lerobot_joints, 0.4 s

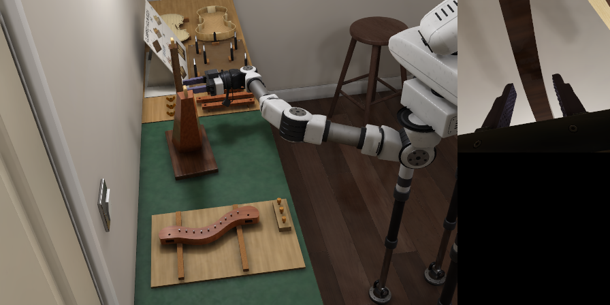R joints 26 99 98 69 -11 -86 -92, 775 -580 214, 99 -14 0, 14 99 3, 52. Torso joints 516. Camera 1132 997 1166, -23 -75 -62, -94 34 -7
{"j1.pos": 26.2, "j2.pos": 99.2, "j3.pos": 97.6, "j4.pos": 68.7, "j5.pos": -10.9, "j6.pos": -86.0, "j7.pos": -91.7, "grip.pos": 47, "t1.pos": 515.6}

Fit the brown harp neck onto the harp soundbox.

{"j1.pos": 25.8, "j2.pos": 100.1, "j3.pos": 97.9, "j4.pos": 73.3, "j5.pos": -11.7, "j6.pos": -90.2, "j7.pos": -92.5, "grip.pos": 47, "t1.pos": 515.0}
